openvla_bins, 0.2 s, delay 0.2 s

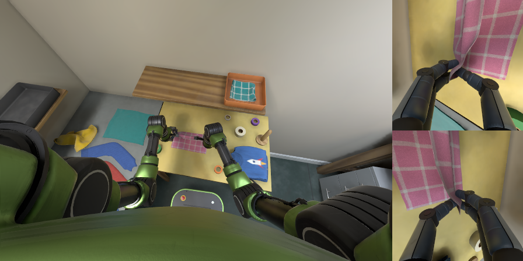R 65 50 978, -6 -9 99, 14 -99 -8, 0, tips 0 -3 145, 12 4 147, -12 3 147. L -144 20 994, 31 -3 95, -14 99 8, 0, tips 0 2 141, 12 -6 145, -12 -4 145. Base. Camera 957, 0 -46 -89

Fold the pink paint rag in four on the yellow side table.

126 137 130 122 128 129 0 128 128 128 128 128 128 128 128 128 126 136 131 122 125 130 0 128 128 128 128 128 128 128 128 128 128 128 128
